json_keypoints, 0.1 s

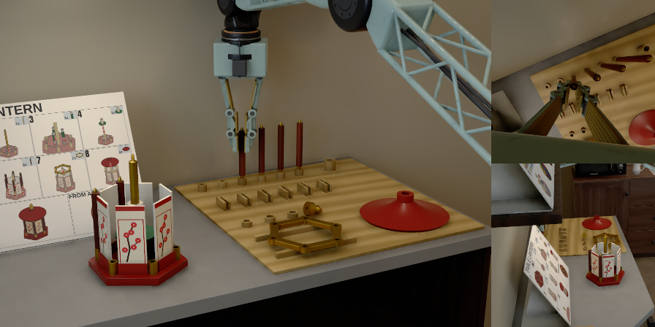R 1085 60 119, 0 0 -100, -50 -87 0, 14. Camera -580 852 675, 86 -41 -31, -44 -90 0
{"arm": {"points": [1084.6, 60.5, 238.8, 1093.5, 75.2, 118.9, 1076.6, 45.7, 118.8]}}

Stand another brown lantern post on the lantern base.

{"arm": {"points": [1084.6, 60.6, 242.7, 1090.0, 69.2, 122.7, 1080.1, 51.8, 122.7]}}
